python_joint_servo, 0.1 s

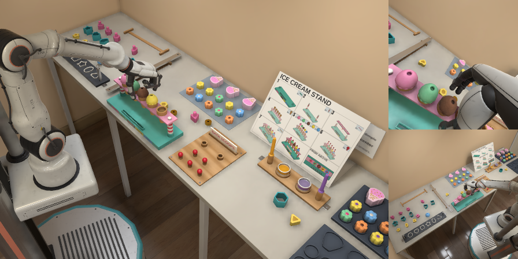R joints -29 -5 131 -28 22 26, 502 237 161, 0 1 -100, 96 27 0, 84, tips 21 13 177, 34 119 178, 9 119 178, -14 57 93, -31 55 84. Torso joints 482. Base. Camera 152 -1036 1204, 30 64 -70, 90 -43 0
arm.servo_j([-0.503, -0.087, 2.278, -0.484, 0.390, 0.459])
arm.gripper.move(0.084)
arm.move_thumb(0.021, 0.013, 0.177)
arm.move_index(0.034, 0.119, 0.178)
arm.move_middle(0.009, 0.119, 0.178)
arm.move_ring(-0.014, 0.057, 0.093)
arm.move_little(-0.031, 0.055, 0.084)
torso.move(0.482)
base.move(0.000, 0.000, 0.000)

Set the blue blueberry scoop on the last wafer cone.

arm.servo_j([-0.509, -0.121, 2.244, -0.450, 0.466, 0.385])
arm.gripper.move(0.085)
arm.move_little(-0.030, 0.055, 0.084)
